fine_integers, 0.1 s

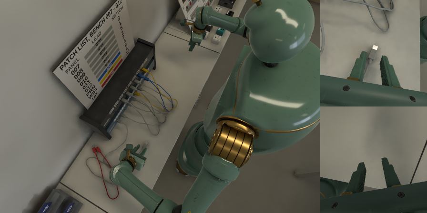R 376 -298 156, 16 8 -98, 42 -91 0, 33. L 353 316 50, 2 -70 -71, -100 -3 1, 28. Base. Camera 165 437 998, 21 -35 -91, -88 -47 -2
37557,-29829,15617,-30179,-6628,-2640,3266,35296,31623,5003,17962,-17353,7322,2775,0,0,0

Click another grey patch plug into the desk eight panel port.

37570,-29831,15612,-30177,-6626,-2638,3266,35277,30327,3364,18135,-17214,7391,2775,-4,-2,0
